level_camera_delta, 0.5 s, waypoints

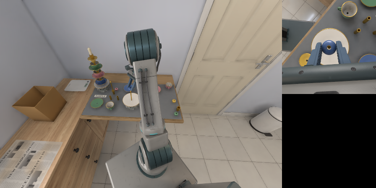R -77 523 539, -38 87 -33, -66 0 75, 31. Base. Head -31 48. Camera 1554, 0 74 67, 100 0 0

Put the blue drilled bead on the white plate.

R500560499500500500491 E501500
